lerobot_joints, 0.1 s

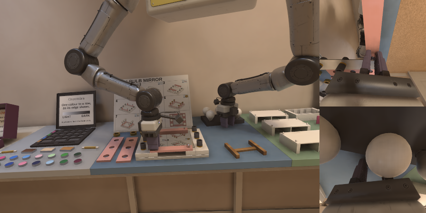R joints 17 16 -66 83 22 -75 9, 328 -49 17, 1 1 -100, 77 -64 0, 33. L joints -17 45 -85 115 -15 -69 11, -58 179 55, 0 -1 -100, -98 -17 0, 14. Torso joints 647. Base. Camera -643 -123 361, 88 40 -24, 40 -92 -8
{"right_j1.pos": 16.9, "right_j2.pos": 16.0, "right_j3.pos": -66.1, "right_j4.pos": 82.6, "right_j5.pos": 22.2, "right_j6.pos": -75.3, "right_j7.pos": 9.2, "right_grip.pos": 35, "left_j1.pos": -17.4, "left_j2.pos": 44.6, "left_j3.pos": -84.7, "left_j4.pos": 114.7, "left_j5.pos": -14.5, "left_j6.pos": -69.2, "left_j7.pos": 11.3, "left_grip.pos": 14, "t1.pos": 647.3, "forward.pos": 0.0, "left.pos": 0.0, "turn_left.pos": 0.0}

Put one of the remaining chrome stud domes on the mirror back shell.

{"right_j1.pos": 17.0, "right_j2.pos": 15.9, "right_j3.pos": -66.1, "right_j4.pos": 82.0, "right_j5.pos": 22.6, "right_j6.pos": -75.8, "right_j7.pos": 9.0, "right_grip.pos": 0, "left_j1.pos": -17.4, "left_j2.pos": 44.6, "left_j3.pos": -84.7, "left_j4.pos": 114.7, "left_j5.pos": -14.6, "left_j6.pos": -69.2, "left_j7.pos": 11.3, "left_grip.pos": 0, "t1.pos": 647.0, "forward.pos": 0.0, "left.pos": -0.1, "turn_left.pos": 0.0}
